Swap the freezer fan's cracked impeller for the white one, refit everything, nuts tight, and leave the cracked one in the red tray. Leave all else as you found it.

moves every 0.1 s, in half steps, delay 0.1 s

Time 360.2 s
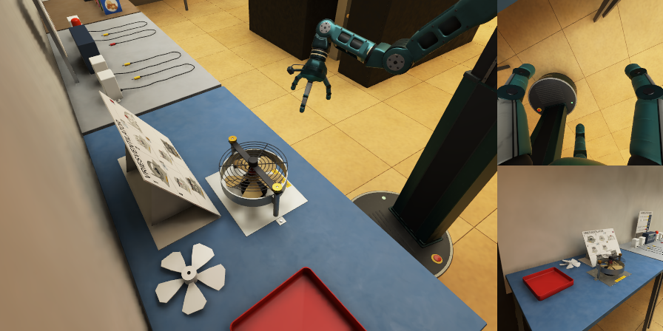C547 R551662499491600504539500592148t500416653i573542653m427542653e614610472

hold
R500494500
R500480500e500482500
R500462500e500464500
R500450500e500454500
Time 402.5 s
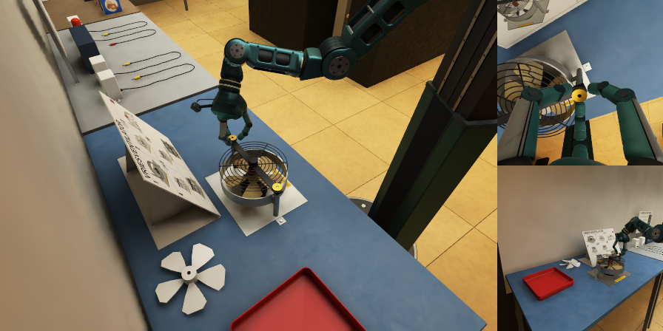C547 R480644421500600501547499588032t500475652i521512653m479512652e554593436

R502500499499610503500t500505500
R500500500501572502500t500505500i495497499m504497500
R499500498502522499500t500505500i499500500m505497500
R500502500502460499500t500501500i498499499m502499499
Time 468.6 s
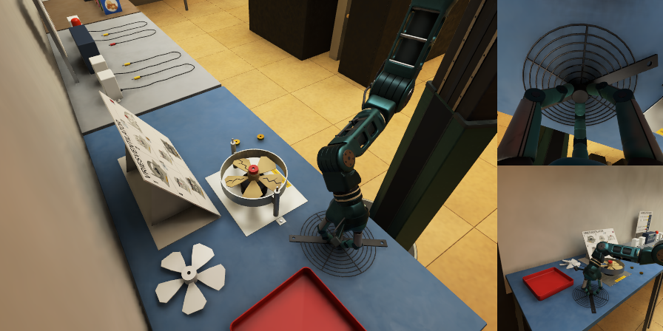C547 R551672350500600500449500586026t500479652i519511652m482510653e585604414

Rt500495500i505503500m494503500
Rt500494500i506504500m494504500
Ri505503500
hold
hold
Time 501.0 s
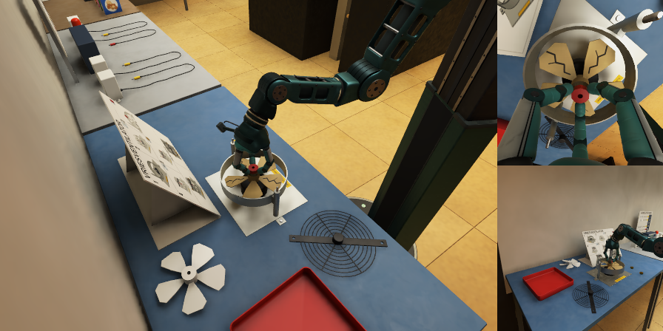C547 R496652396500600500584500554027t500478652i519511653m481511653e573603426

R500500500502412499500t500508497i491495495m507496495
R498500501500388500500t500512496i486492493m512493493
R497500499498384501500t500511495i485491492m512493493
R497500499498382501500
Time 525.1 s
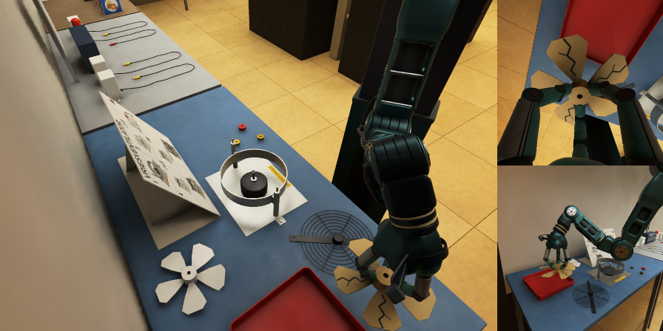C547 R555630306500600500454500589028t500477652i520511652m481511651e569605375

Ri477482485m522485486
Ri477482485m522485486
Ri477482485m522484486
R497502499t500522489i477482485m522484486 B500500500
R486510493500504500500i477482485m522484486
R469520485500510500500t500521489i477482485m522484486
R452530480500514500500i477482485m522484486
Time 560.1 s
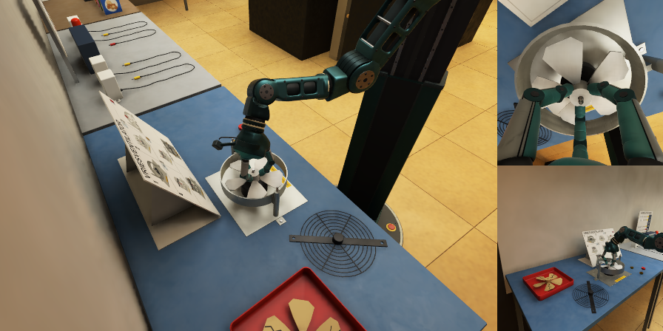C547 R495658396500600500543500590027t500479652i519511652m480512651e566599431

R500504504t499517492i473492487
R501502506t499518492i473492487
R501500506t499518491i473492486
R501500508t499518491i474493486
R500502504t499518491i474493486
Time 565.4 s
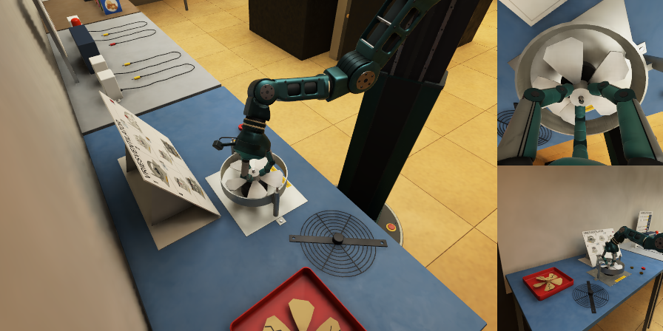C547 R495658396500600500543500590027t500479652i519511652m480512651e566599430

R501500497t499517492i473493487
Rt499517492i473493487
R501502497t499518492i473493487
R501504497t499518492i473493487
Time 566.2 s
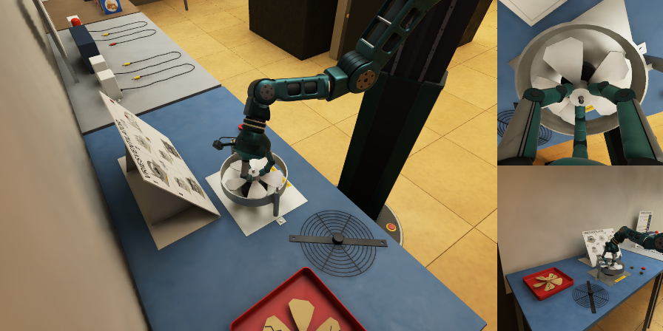C547 R495658396500600500543500590027t500479652i519511652m480512651e566599430

R498502496t499517492i473493487
R502502499t499517492i473493487
R502504499t499517492i473493487
R502506499t499517492i473493487
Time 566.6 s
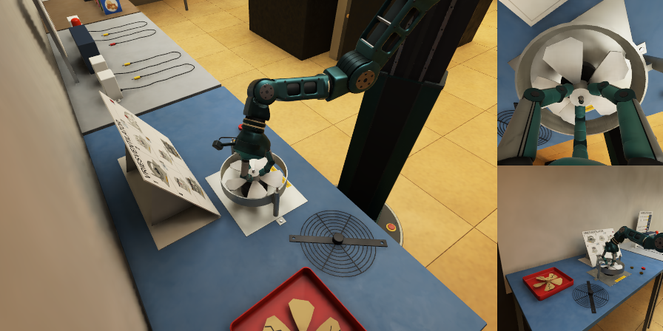C547 R495658396500600500543500590027t500479652i519511652m480512651e566599430

Rt499517492i473493487
Rt499517492i473494487
R497506499t499517492i473494487
R496504500t499517492i473494487
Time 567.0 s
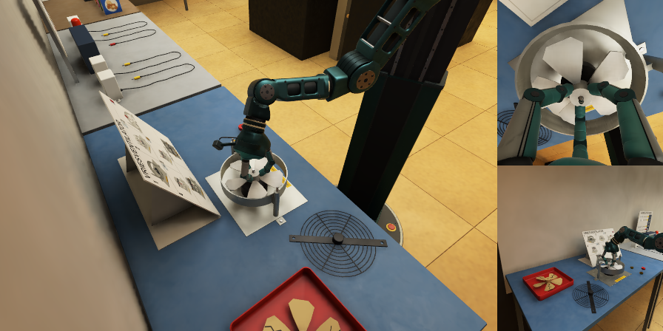C547 R495658396500600500543500590027t500479652i519511652m480512651e566599431

Rt499517492i473494487
R495500502t499517492i473494487
R496500502t499517492i473494487
R498502501t499517492i473494487
R500504500t499517492i473494487
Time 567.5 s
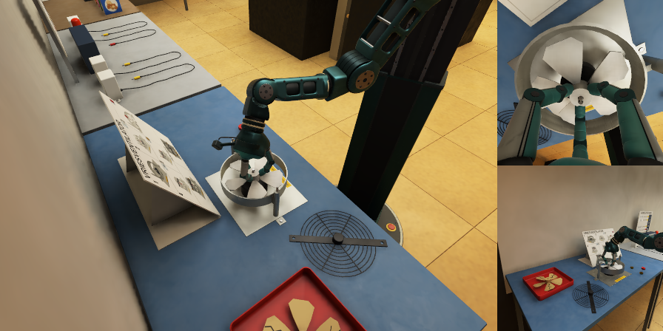C547 R495658396500600500543500590027t500479652i519511652m480512651e566599431

Rt499517492i473494487
R500506500t499517492i473494487
R498506501t499517492i473494487
R497502503t499517492i473494487
R496502506t499517492i473494487
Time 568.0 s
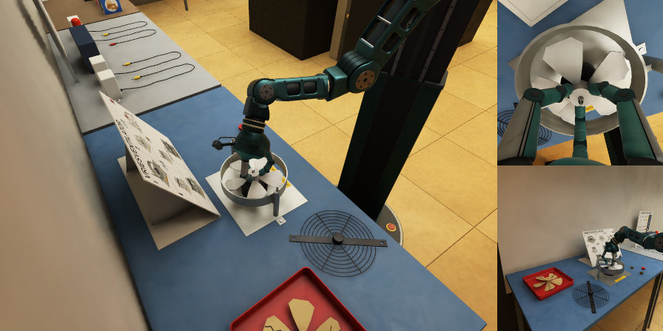C547 R495658396500600500543500590027t500479652i519511652m480512651e566599431

R496502506t499517492i473494487
R496500506t499517492i474494487m526485484
R499500503t499517492i474494487
R499502503t499517492i474494487
R499504503t499517492i474494487
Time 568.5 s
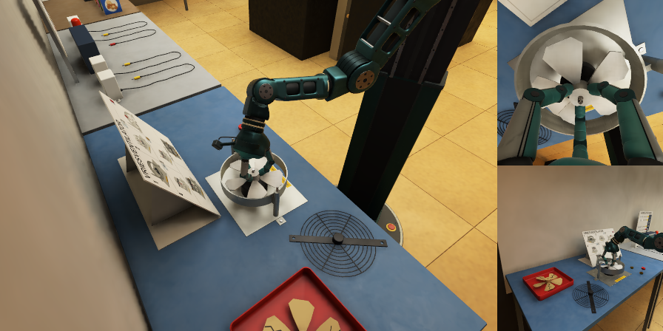C547 R495658396500600500543500591027t500479652i519511652m480512651e566599431

Rt499517492i474494487
R499506503t499517492i474494487
Rt499517492i474494487
Rt499517492i474494487
Rt499517492i474494487
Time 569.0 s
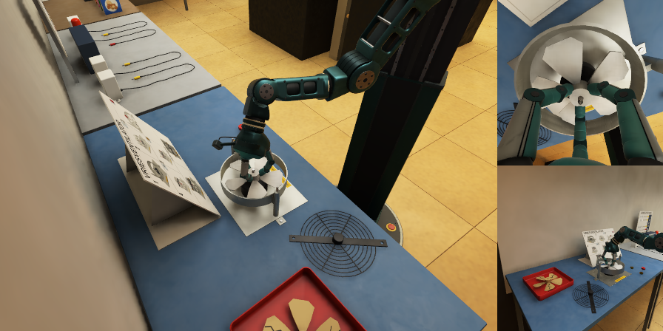C547 R495658396500600500543500590027t500479652i519511652m480512651e566599431

Rt499517492i474494487
R498500501500500500500t499517492i474495487
Rt499517492i474495487
Rt499517492i474495487
Rt499517492i474495487
R500500500t499517492i474495487
Rt499517492i474495487
Rt499517492i474495487
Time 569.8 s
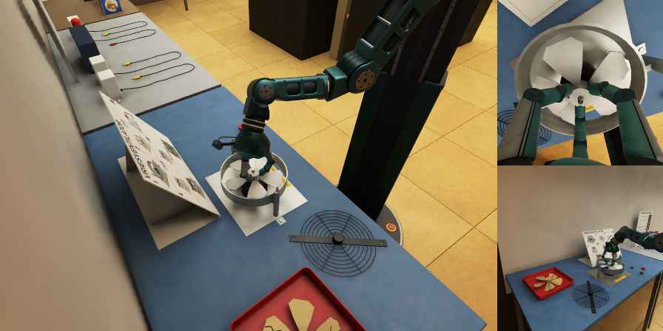C547 R495658396500600500543500590027t500479652i519511652m480512651e566599431

Rt499517492i474495487
Rt499513494i480496491m520489489
Rt500505498i493499498m507496497
Rt500499500i501500500m499500500
Rt500499500
Rt500498500i501501500m499501500
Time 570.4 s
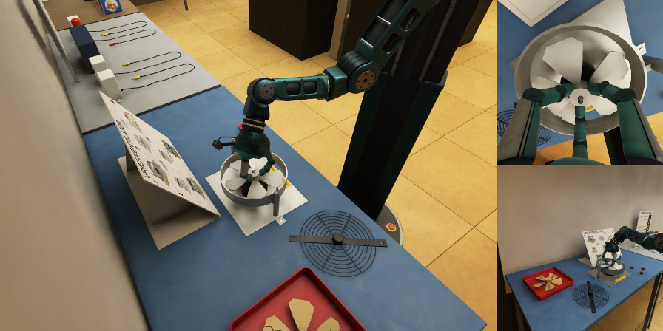C547 R495657396500600500543500590031t500478652i520512652m478513652e566599431

Rt500498500i502501500m499501500
Rt500494500i505503500m496503500
Rt500494500i505503500m494503500
Rt500495500m496502500
Rm499501500
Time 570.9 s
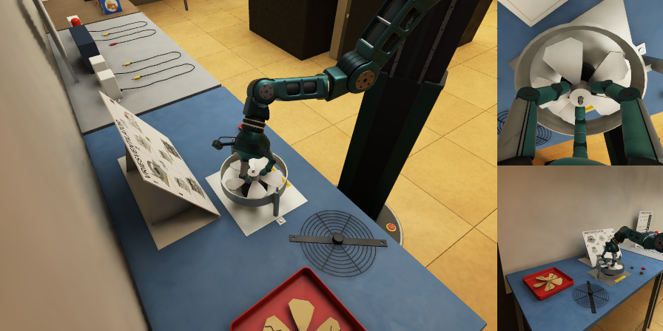C547 R495658396500600500543500590042t500471652i525514652m474515652e566599431

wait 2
R500490500m501500501
R499478503
R499464503
R500454504
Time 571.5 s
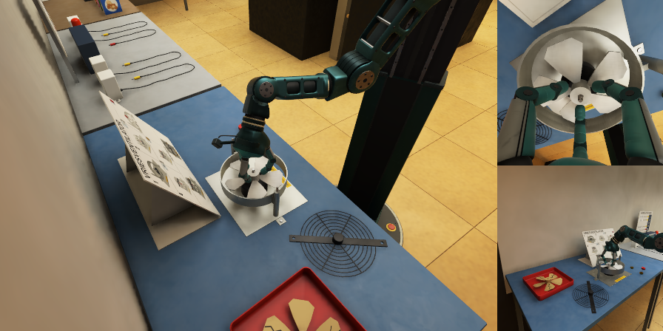C547 R495656396500600500543500591044t500470652i526515652m473515652e566599431

R503446521501504506500t500504499i495497498m506497498
R505446544501508513500t500501500i499500500m501500500
R507460574503512521500
R507476598503514525500
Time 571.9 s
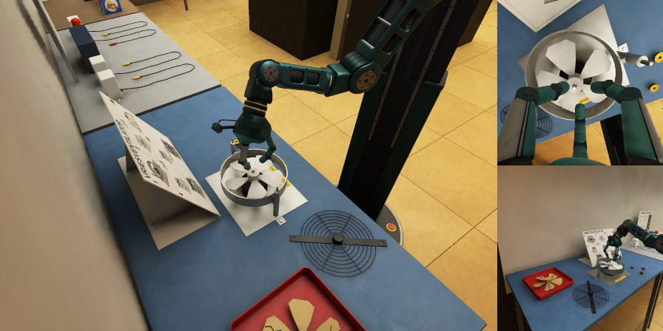C547 R495645401495600500545502589039t500472652i524514651m476514652e569601433

R508490610502516530500
R507498613502516530500
R507504613503516531500
R507508613503516531500
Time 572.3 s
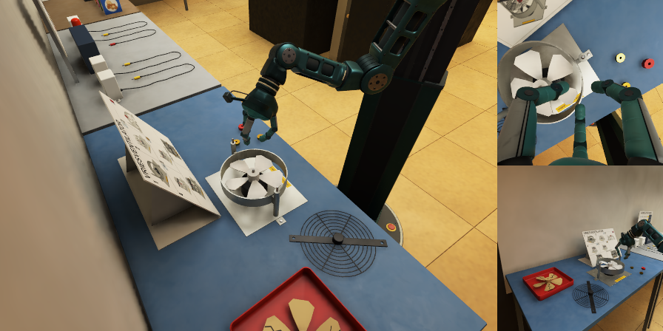C547 R496642422476597502553511584042t500471652i525515652m475515653e582606440

R507514611503516531500
R506520609502516530500
R508524604502516530500
R506526596503516527500
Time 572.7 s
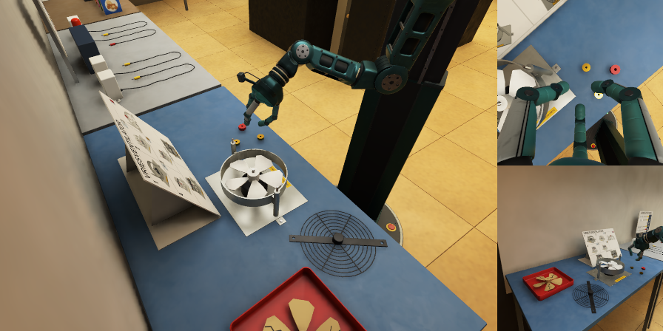C547 R496644445455589507558523578042t500471652i525515652m475515653e596609444

R505524583504514523500
R503522573503512521500
R500522557503508516500
R495524542501506513500
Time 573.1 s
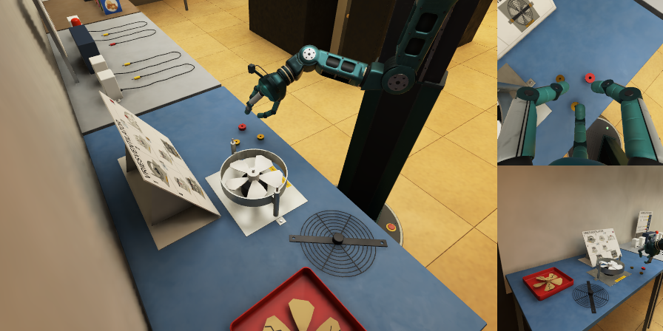C547 R497649463442580513561533572042t500471652i525515652m475515653e602610444

R491522524501504506500
R489520509
R492512501
hold
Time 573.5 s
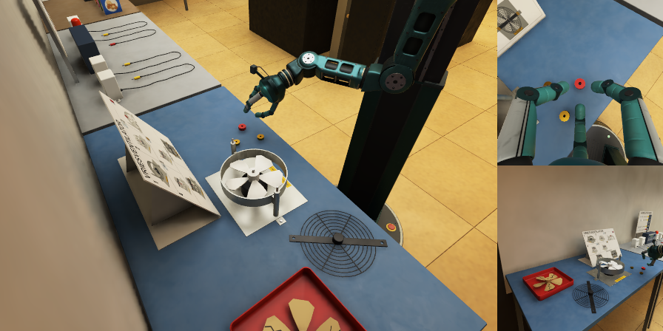C547 R495653469438577515561536571042t500471652i525515652m475515653e601610445

hold
hold
R498504501499500492500
R492508501497500484500
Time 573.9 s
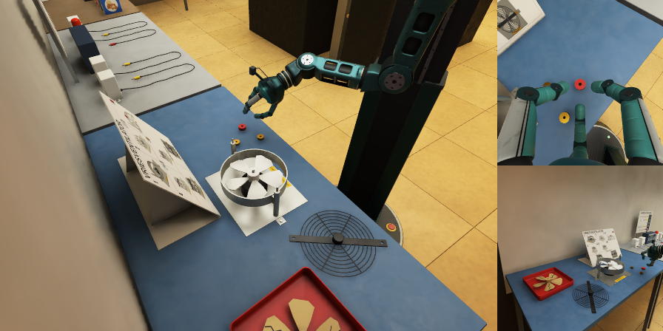C547 R495654469438577515561535571042t500471652i525515652m475515653e601610445

R484512503495500478500
R482514504492500473500
R480518505491500467500
R478518505492500462500
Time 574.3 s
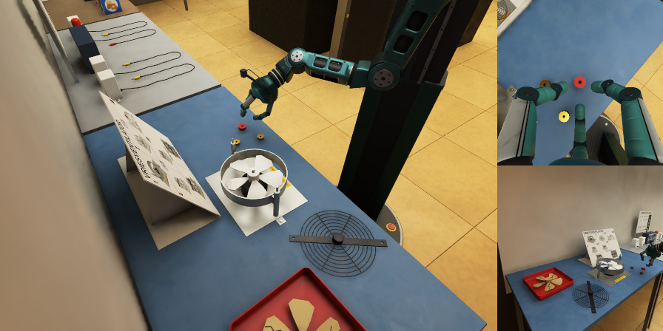C547 R492657470452587512567527570042t500471652i525515652m475515653e594609448

R478520505492500462500
R477522504490500463500
R477522504490500463500
R478518505491500465500
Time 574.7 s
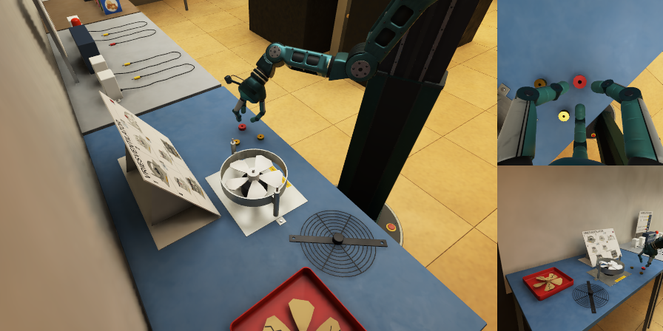C547 R488662470477597506572513568042t500471652i525515652m475515653e578604454

R482518504492500468500
R486522502493500475500t500501500i499499500m502499500
R490532502497500484500t500503499i496498498m505497498
R496540502499500492500t500501500i499499500m502499500
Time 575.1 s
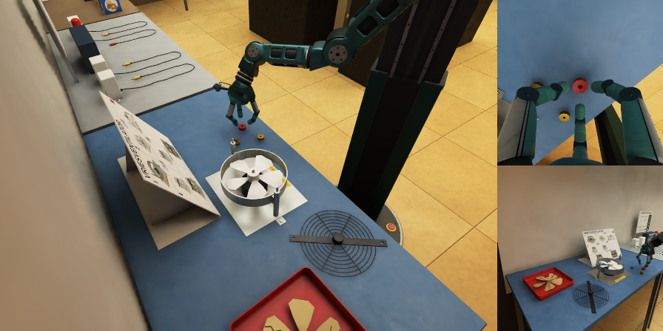C547 R485666471498600501573501568041t500471652i525514652m475514653e561595460

R500536500t500504500i497498500m504498500
R500526500t500503501i498499501
R500514500t500504501i497498501m504498501
Rt500504500i497498500m504498500
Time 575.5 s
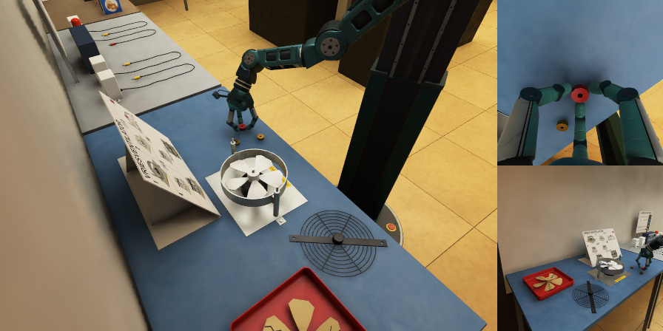C547 R485673471500600500573499568033t500475652i522513652m479512652e555591462

Rt500505500i496498500m505497500
Rt500505500i496497500m505497500
Rt500501500i499499500m501500500
Rt500504497i494497497m507496496
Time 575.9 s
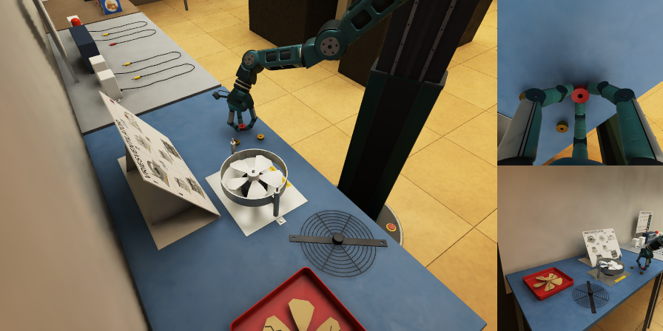C547 R485673471500600500573500568026t500479653i519511653m482510654e555590462

Rt500509495i488493493m513493492
R500494500500494500500t500513494i484491491m517490490
R499484498500488500500
R500472491500480500500
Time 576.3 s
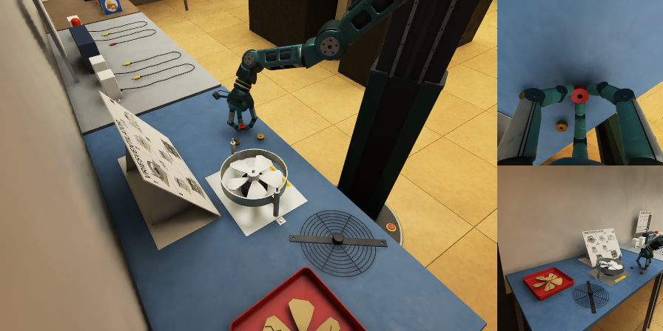C547 R485673471500600500572500570023t500480652i518510652m483510652e555590462

R504468480500476500500
R508460459500470500500
R508454439499466498500
R510450430499462498500
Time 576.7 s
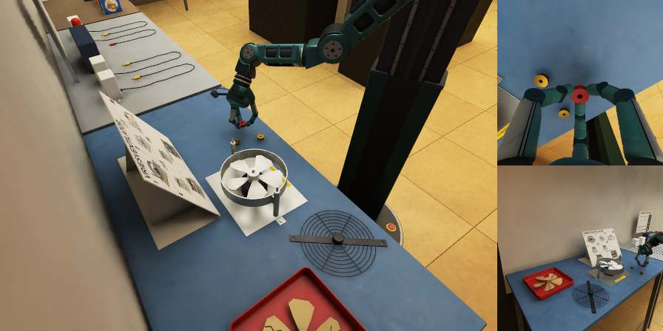C547 R486665466500600501557500582023t500480652i518510651m483510652e557592460

R509448428499462498500
R511450427500462500500
R509448428500462500500
R511452427499462498500
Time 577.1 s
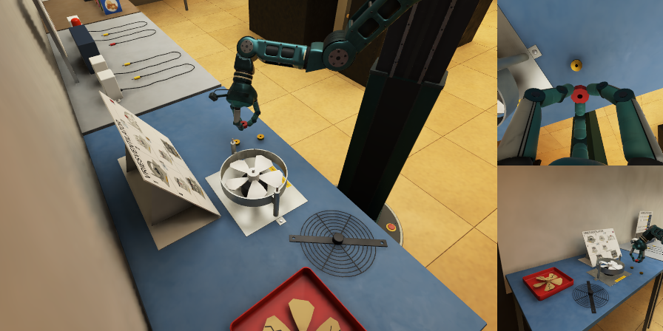C547 R488655451499600501533499594023t500480652i518510651m483510652e559595454

R513454426499462498500
R522464427499462498500
R531476427499462498500
R539490427499462498500
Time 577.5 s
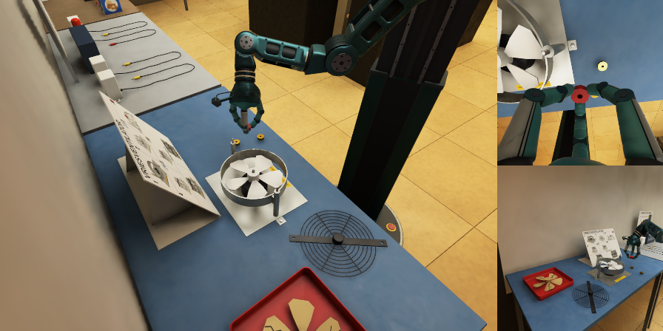C547 R492646436500600501506499600023t500480652i518510651m483510652e558595448

R543496426499462498500
R540500423499464498500
R528500421498464501500
R508500422499462498500
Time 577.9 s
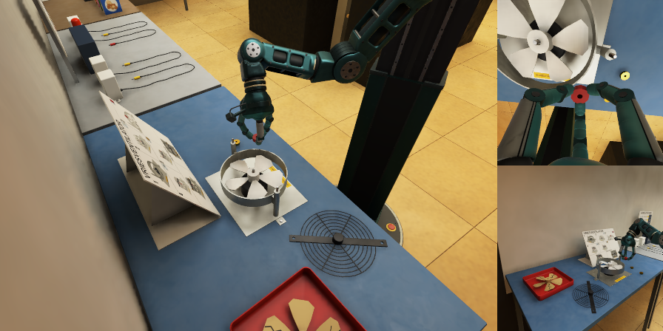C547 R500645420500600501480499598023t500480652i518510651m483510652e561597441

R490500421499462498500
R478500422499464498500
R477502429500468500500
R480502441498472501500
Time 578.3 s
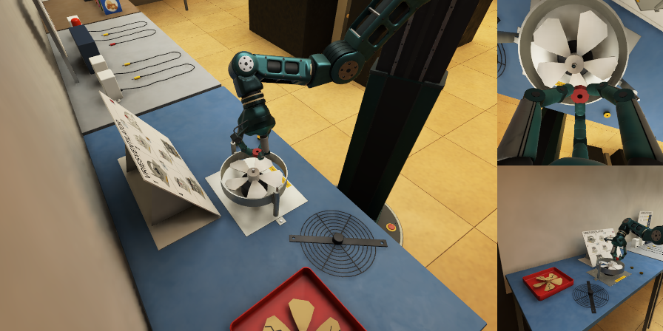C547 R498646404501600501455500589023t500480652i518510651m483510652e556593433

R487506457498476501500
R492512477498480501500
R497516493500484500500
R498514501500488500500
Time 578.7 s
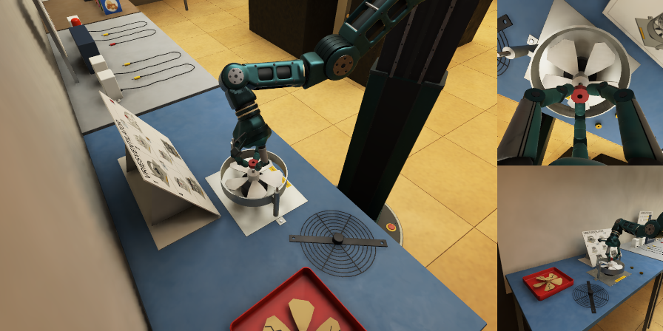C547 R496648396500600500441500580023t500480652i518510651m483510652e549586427

R500512500500490500500
hold
Ri486491493m515490492
hold
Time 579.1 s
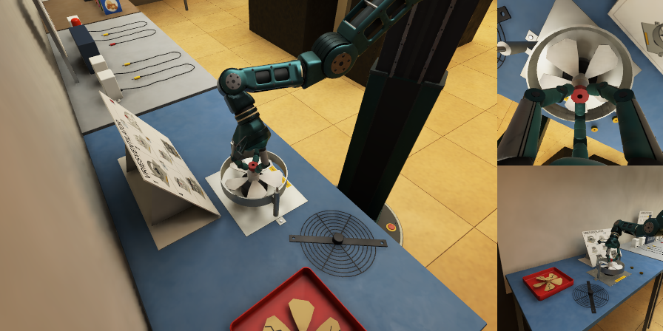C547 R496650396500600501436500577023t500480652i518510651m483510652e548585427

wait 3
R500502500
R500504500i486491493m515490492
R500506500i486491493m515490492
R500506500i486491493m515490492
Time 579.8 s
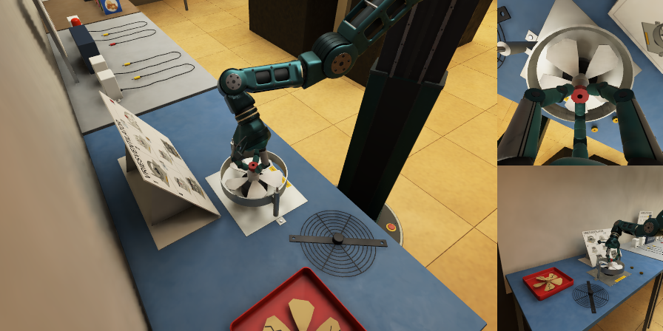C547 R496650396500600501436500577023t500480652i518510652m483510652e548585427

R500508500i486491493m515490492
R500508500i486491493m515490492
R500508500i486491493m515490492
R501506502i486491493m515490492
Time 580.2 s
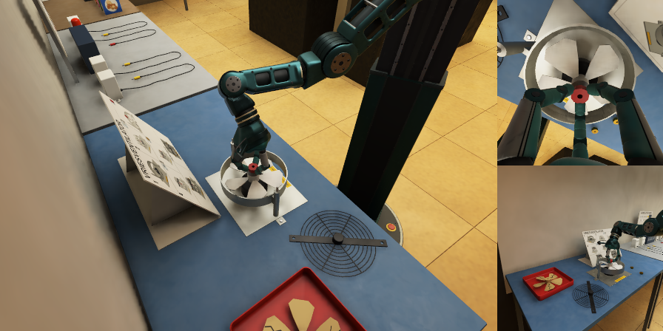C547 R496652396500600501436500577023t500480652i518510652m483510652e547584427

Ri486491493m515490492
Ri486491493m515490492
R500502500i486491493m515490492
Ri486491493m515490492
R500502500500524500500i487491493m514490492
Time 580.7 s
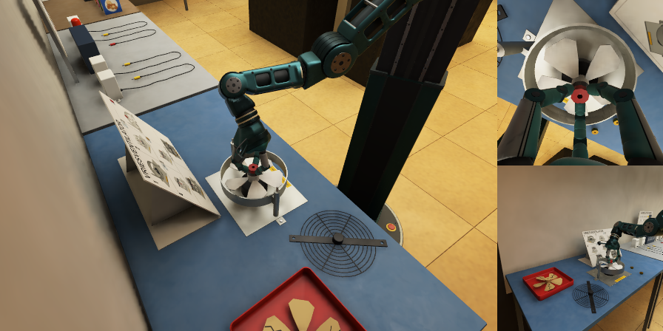C547 R496652396500600500436500577023t500480652i518510652m483510652e547584427

R500502500500570500500t500511495i488491494m513490493
R500502500501604502500i488492494m513490493
R501502502499618503500i488492494m513491493
R501502502498618501500i489492494m512491493
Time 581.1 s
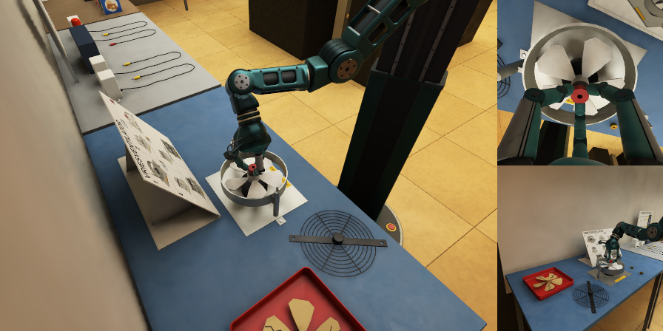C547 R496652396500600501472499596023t500480652i518510652m483510652e554591429

R500502500498618501500i489492494m512491493
R500502500500618500500i489492494m512491493
R501502502501618502500i489492495m512491494
R500502500501594502500t500505498i494496498m506495497
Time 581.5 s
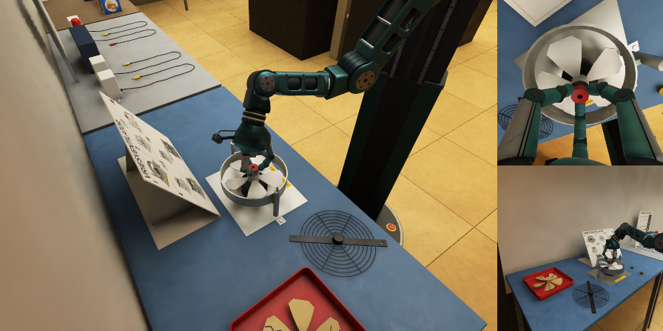C547 R496652396501600500552499585023t500480652i518510651m483510652e567600431

R500502500501552502500t500501500i499500500m501500500
R500502500501492502500t500499500i501500500m499500500
R500502500500434500500t500498500i501501500m499501500
R500502500500396500500t500498500i502501500m498501500
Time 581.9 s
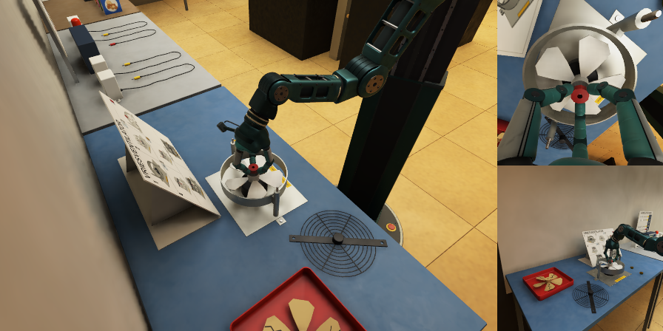C547 R496652396500600500580500560026t500479652i519511652m482510652e571601430

R498500501500382500500t500498500i502501500m498501500
R498500501500382500500t500497499m497502499
R497498499499382498500t500498499
R499498498499382498500t500504500i496498500m504498500
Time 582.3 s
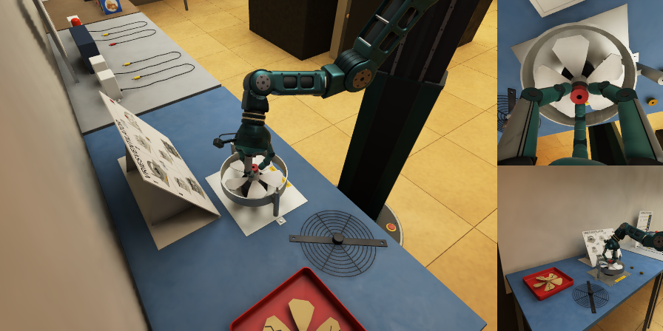C547 R496653397500600501516499599031t500475652i521512652m480511652e563597431

R497496499497382499500t500503501m503498501
R499498498497408499500t500503501
R499496498499452498500t500502500i499499500m504498500
R502498499502510499500i498499499m503498499
